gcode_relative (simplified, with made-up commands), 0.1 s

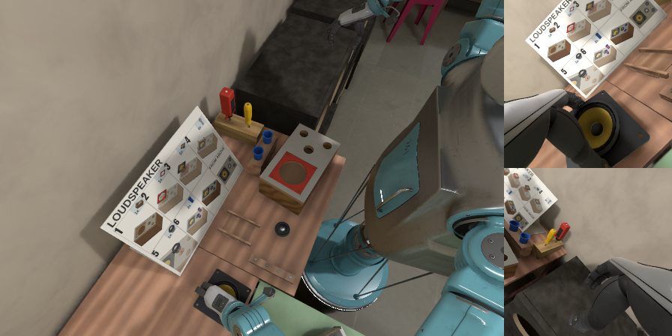R 332 -460 1137, 0 0 -100, 100 0 0, 57, tips 15 11 124, 21 82 125, 4 83 125. L 474 402 875, 0 1 -100, -98 20 0, 96, tips 16 18 120, 22 -114 119, 4 -109 123. Base. Camera 378 436 1734, 15 -48 -87, -95 -30 0

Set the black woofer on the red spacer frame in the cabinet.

T1 G91 G1 X0.0 Y0.0 Z0.0 A0.0 B0.0 C0.0 S56.9
T2 G91 G1 X-3.6 Y-16.4 Z6.1 A0.3 B-0.4 C-0.1 S96.0
